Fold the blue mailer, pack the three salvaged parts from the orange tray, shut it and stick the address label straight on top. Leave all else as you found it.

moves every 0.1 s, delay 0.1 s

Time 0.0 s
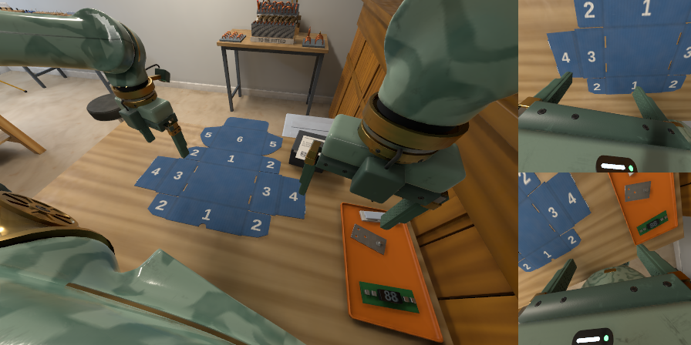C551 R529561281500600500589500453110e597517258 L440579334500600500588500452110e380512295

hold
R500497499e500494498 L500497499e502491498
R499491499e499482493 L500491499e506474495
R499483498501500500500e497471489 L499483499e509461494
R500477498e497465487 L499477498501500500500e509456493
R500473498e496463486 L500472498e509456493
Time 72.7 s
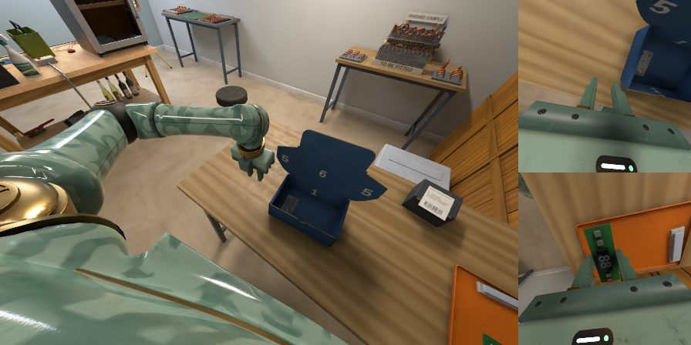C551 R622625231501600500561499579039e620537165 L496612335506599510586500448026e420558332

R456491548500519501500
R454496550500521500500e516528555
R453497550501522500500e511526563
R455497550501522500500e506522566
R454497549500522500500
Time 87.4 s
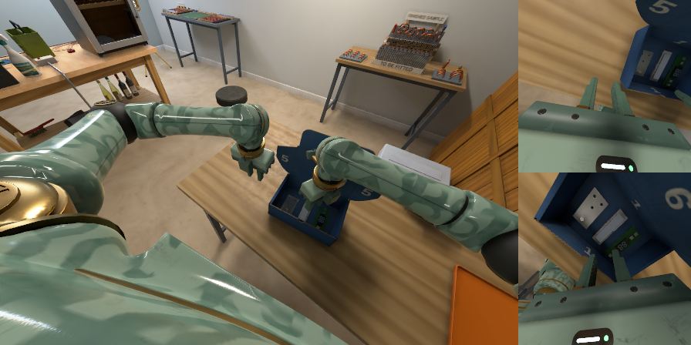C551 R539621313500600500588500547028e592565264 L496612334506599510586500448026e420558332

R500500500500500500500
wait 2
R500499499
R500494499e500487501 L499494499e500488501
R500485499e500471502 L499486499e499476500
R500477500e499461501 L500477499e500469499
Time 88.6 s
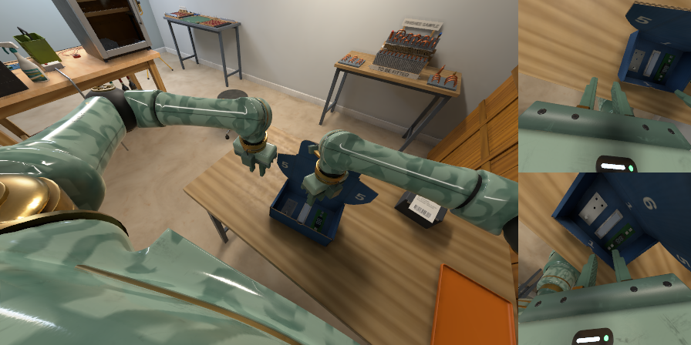C551 R541620317500600500588500547028e594557267 L498610338506599510586500448026e422553335

Re497485499 L500494500e501486499
hold
hold
hold
hold
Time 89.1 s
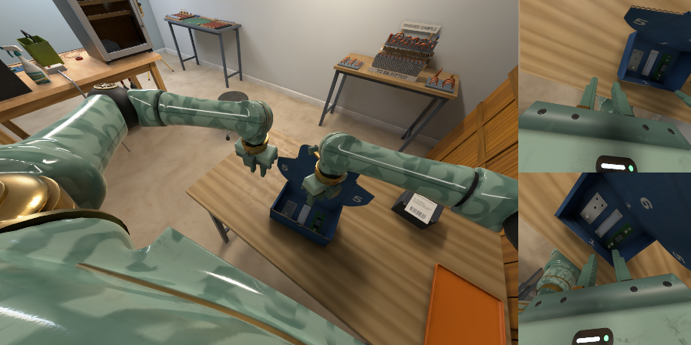C551 R541622318500600500588500547028e593554268 L499613339506599510586500448026e423551335

R505498496 L501498501500505500506
R513497493 L503498504500511499500
R524496488 L507499508500519499500
R533495482 L510498511501526499500
R541493477500499500500 L512497513501534499500
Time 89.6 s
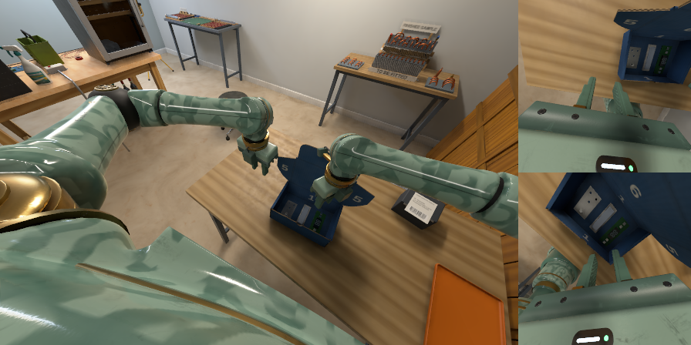C551 R548621314500600500588500547028e598553265 L501612341509599508573499432032e423552335

R546492475 L514497515500539498500
R547491478500497500500 L514497517500541498500
R546490484501493501504 L514497517501542498500
R541488496502486503500 L514497517501542498500
R535487508504480505500 L514498517500541498500
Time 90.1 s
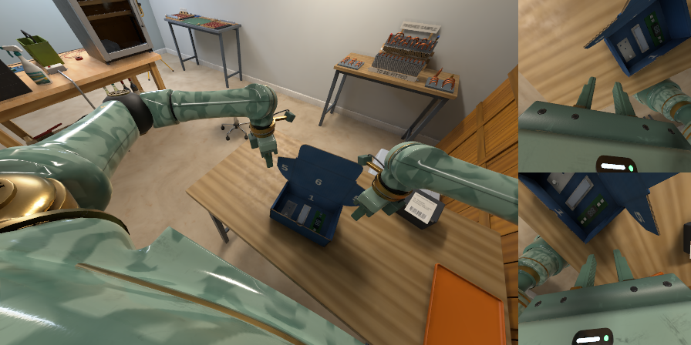C551 R572616304498600502584500554032e616551247 L508611350515599499510498401032e428555336

R528488522505476506500 L515500518500538498500
R523491531505474506500 L515502518501534498500
R517496531504478505500 L514504518501526499500
R513500526504485504500 L512506516501518499500
R508503518503492502500 L510505512501509499500
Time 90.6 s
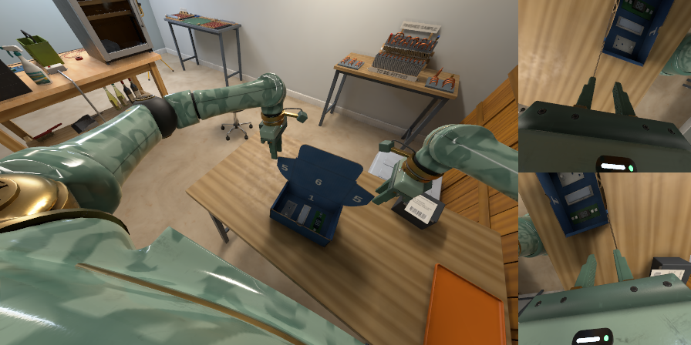C551 R585612317486599507556502583032e617553243 L516612359514598489453497412032e440558336

R504504511 L507505508501503500500
R501502505
L501501501
hold
hold
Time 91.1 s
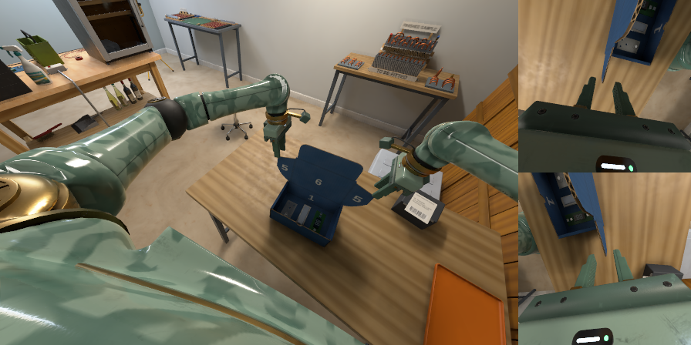C551 R587613321484598508552501585032e615555246 L519614362514598489448498415032e446559336

R497513501500499500500 L501512497
R495524501500499500496 L501523495500500500496
R494525501 L502524496
R497517500500501499480 L502517497501498499476
R497509497500506499500 L500510496501494499500
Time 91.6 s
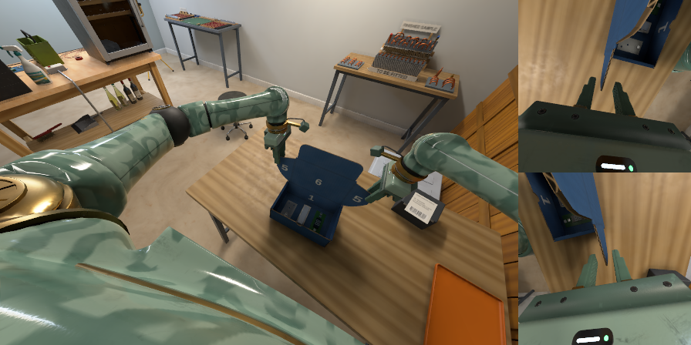C551 R585622322484598508552501586013e613559247 L519622361514598489448498415032e446563335

R495504494501513500500 L497504493500487500500
R491501490501527500500 L495500487500473501500
R486499487500541499500 L495499480500459501500
R479498487500550499500 L498499475500450500500
R475499489500555500500 L502499473500445500500
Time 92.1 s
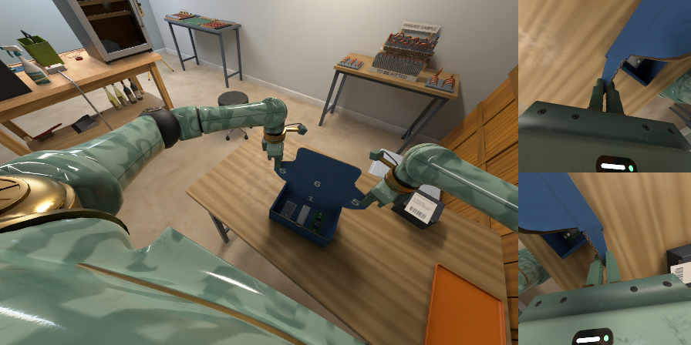C551 R581624317491599514585500553007e615559244 L518624355516599498493499400007e440564335

R473499495500557500500 L509499474500443500497
R472499500500558500500 L514500476500442500500
R473499506500558500500 L519500479500443500500
R474499510500556500500 L521499483499444500500
R482499510500541500500 L517499490499459500504
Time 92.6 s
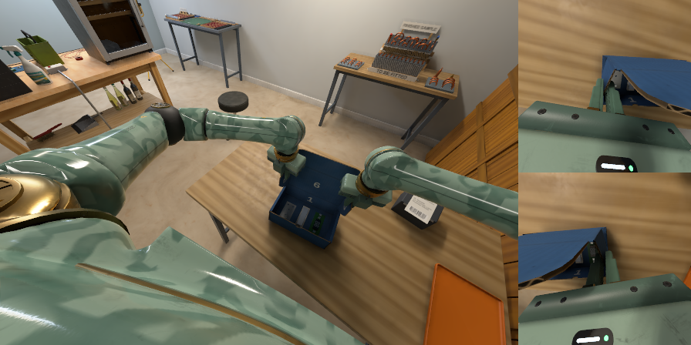C551 R567624317508599514589500454006e611555252 L524624343509599514582500443007e444562336

L508499496500481500500
R498499501500504500500 L502499498500496500497
hold
hold
R496500503500509500500 L505500499500491500500
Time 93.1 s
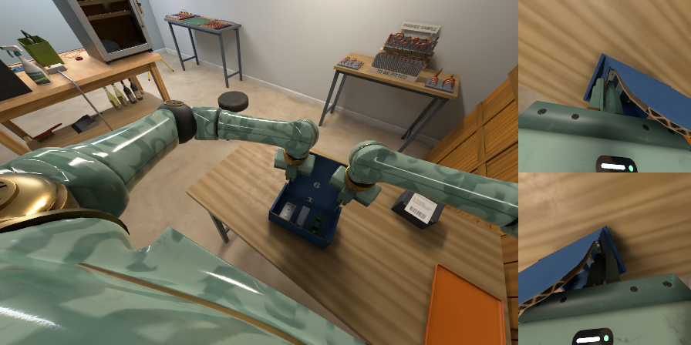C551 R564624319512599511573499432006e605554259 L527624341505599515594500466007e452561336

R494499506500516500500 L508500498500483500500
R495499504
R500499499500498500500 L500500500500502500500
R508500492500476501500 L490500503500524500500
R516500487500456501500 L482499508500544500500
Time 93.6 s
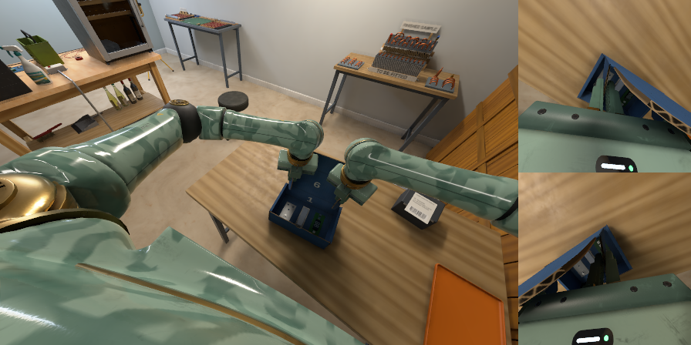C551 R563623319512599510568499427006e603553261 L528624341504599516597500474007e455560335

R522499488500446501500 L479499513500554499500
R524497491500445501514 L481497517500555499513
R521494495500454500500 L485494516500546500500
R516489498501466500500 L490489513500534500500
R511478497500478500500 L492478508500522500500
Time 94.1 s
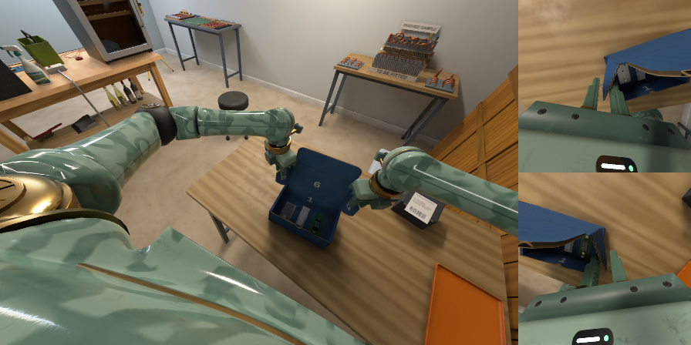C551 R574622315499599516600501505020e614556247 L519622348515599506542499409019e439562335

R508470495500486500506 L492468505500514500512
R505477496499490500500 L495472501500510502500
R506491498498489499500 L498481499500510504500
R508499499497484498500 L500481499500515506500
R511501498496477497500 L502473499499521507500
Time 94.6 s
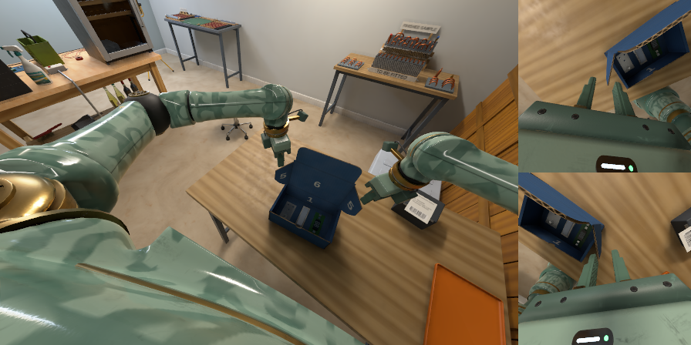C551 R578613314495599514595500532026e618552243 L516610350513599502517500402031e437556337

R513500496494470496500 L507467497499526508500
R516500496494467495500 L515465496500529508500
R516500497494468496500 L527468495501530507500
R513500497495473497500 L537473494501528504500
R509500497497480498500 L544480492500522502500
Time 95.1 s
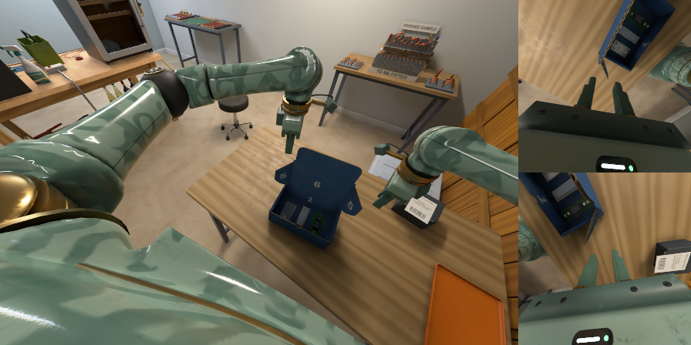C551 R585613312497600502565501576026e617552244 L525594348500600499468499405031e451546339

R505500498498487498500 L546487491500516500500
R503499499499494499500 L541495490500510500500
L534500490
L524502493501501499500
R499500499500500499500 L515502495
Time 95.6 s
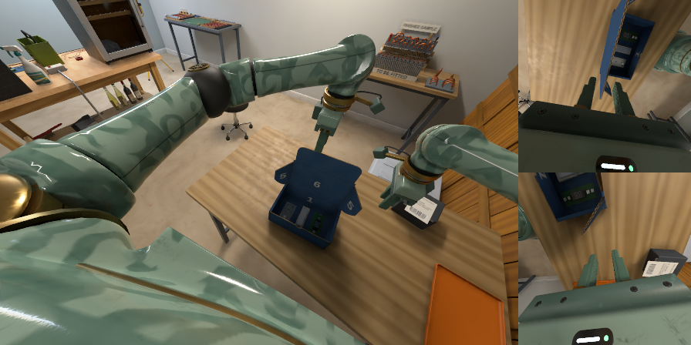C551 R588613312499600499552501586026e616552245 L546590343499600498448498414031e474542334

L507501497
R499499500500500500500
hold
hold
L497501496
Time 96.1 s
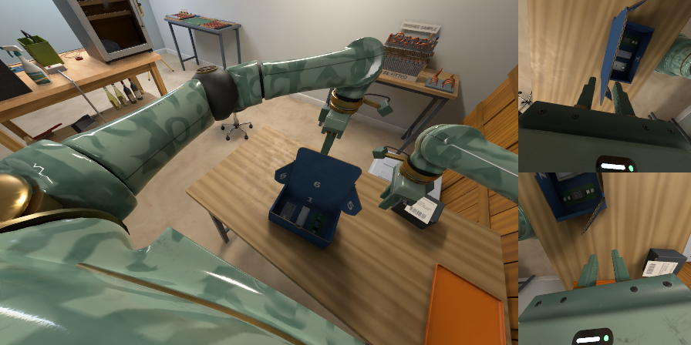C551 R587613311499600499552501586026e616552245 L549590343500600499448499415031e477543332

L494505494
L495513495500499500500
L498521498500498500496
L500525499
L499524499501500500480
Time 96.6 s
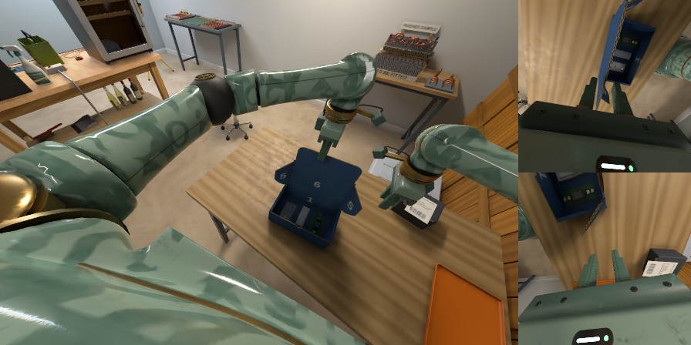C551 R587613312499600499552501586026e617552245 L547597341500600499450499414027e475546333

L499517498504500498500
L497509497510500495500
L494505492521500489500e473514507
L491504487530500483500e466518507
L489506483538500479500e467523503
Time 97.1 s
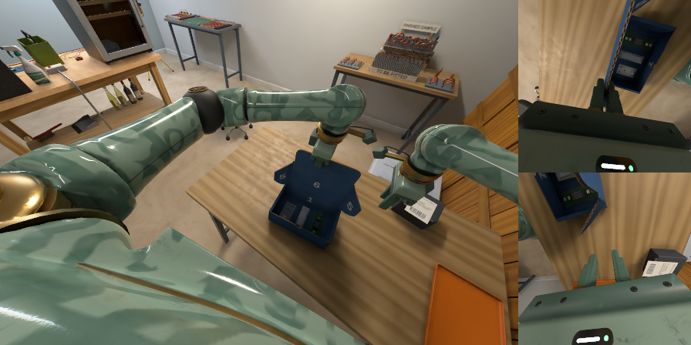C551 R587613311499600499552501586026e616552245 L545604339511597521451524416006e469553334

L488510481544500476500e476531497
L489513479548501473500
L490516480549501472496
L492514482542501475500
R500500500 L495507488525501485506e503527485
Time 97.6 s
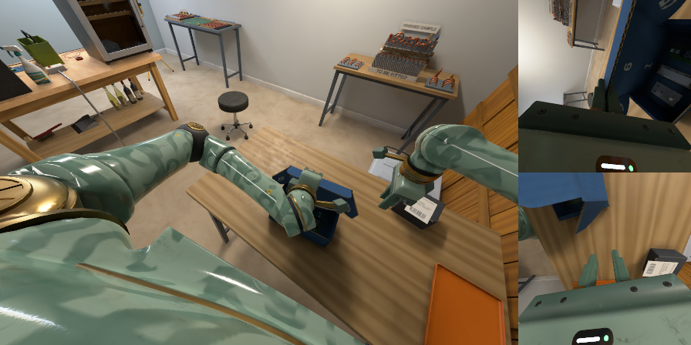C551 R587613312499600499552501586026e617552245 L540610329546540579480592465002e458572331

L498501494
L500500499502500500500
L500500500501500501497
hold
L500499500500500500500
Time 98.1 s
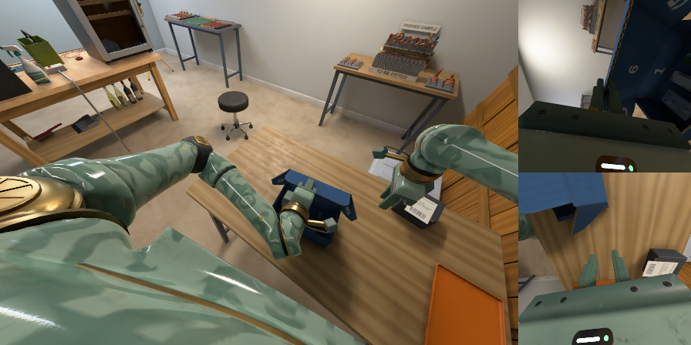C551 R588613311499600499552501586026e617552245 L539610327549525583487597479002e459579327

L500499500500500500506
hold
hold
L499500499500500500497
L500499501498499501500
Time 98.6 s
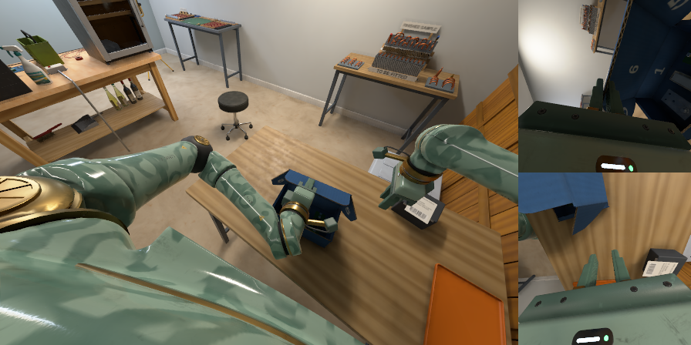C551 R588613311499600499552501586026e617552245 L539610327549525583487597479007e459578327

L503494508483499510500
L507489514468499518506e499464518
L506490509475500514500
hold
hold
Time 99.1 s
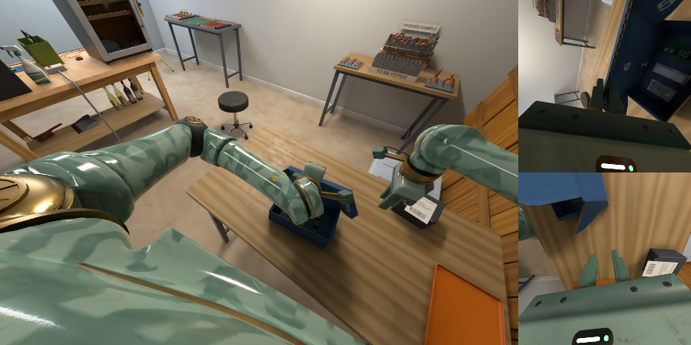C551 R588613312499600499552501586026e616552245 L541607331540559570470581450007e458569332

L499499499
hold
L500500501499500501500
L504497509483500510500
L508491517464499520519
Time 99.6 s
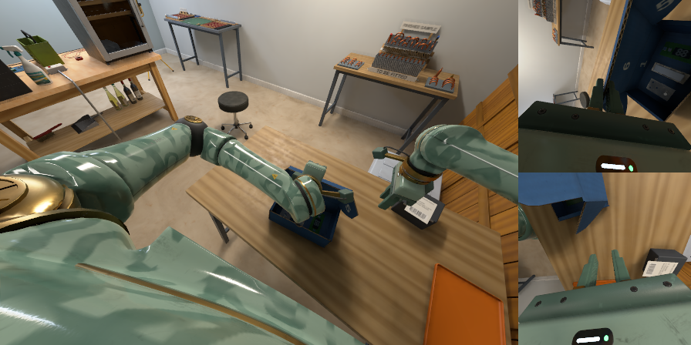C551 R588613312499600499552501586026e617552245 L541608331539562568468579447007e459568332

L508482512461500520500
L504478500470500514531
L498475493477500512500
L496471492478500512508
L504476506480500511500
